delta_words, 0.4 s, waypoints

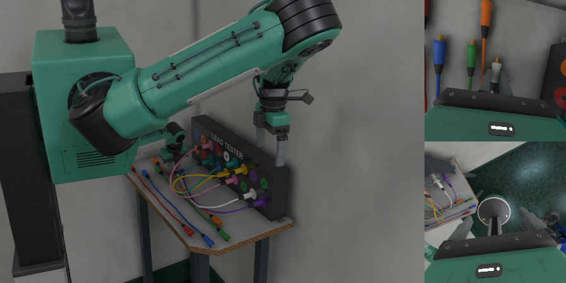R 150 518 1049, 0 100 0, 31 0 -95, 110. L -169 917 1693, -8 94 32, 88 -8 46, 18. Base. Camera 1738, 0 42 91, 100 0 0

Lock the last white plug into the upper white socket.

R right 1 tipaway 0 L down 2 tipaway 0 close 18 B500500500
